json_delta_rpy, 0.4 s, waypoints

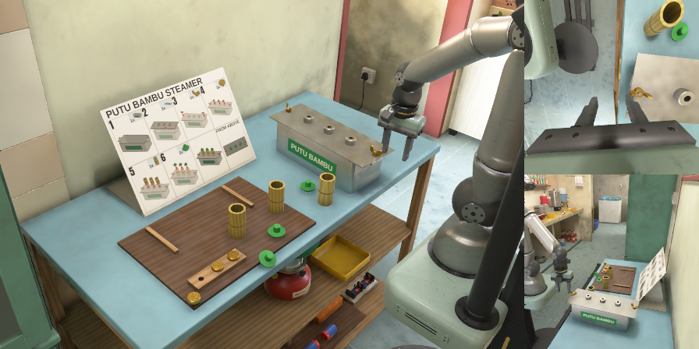R 323 -112 146, 1 0 -100, 99 11 1, 50. Camera -256 1012 896, 57 -59 -57, -71 -70 2

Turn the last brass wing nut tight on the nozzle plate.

{"arm": {"position": {"x": 19.2, "y": 31.3, "z": -0.5}, "rotation": {"roll": 0.3, "pitch": 0.6, "yaw": 6.0}, "grip": 0.45}}
